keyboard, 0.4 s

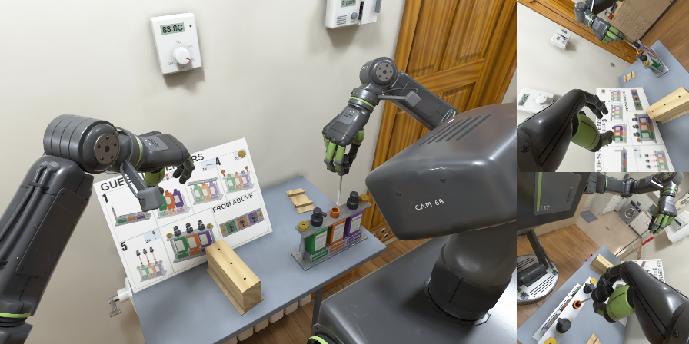R 187 438 634, -1 100 -1, -78 -1 -63, 24, tips 15 28 124, 24 67 125, 6 67 125, -10 43 56, -22 41 51. L -181 356 478, -21 90 37, -68 14 -72, 31, tips 15 -24 124, 24 -70 125, 6 -70 125, -10 -40 66, -21 -39 60. Base. Camera 1625, -2 58 82, 100 4 0

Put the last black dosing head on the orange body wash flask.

R> a2 f8 x15 L> a1
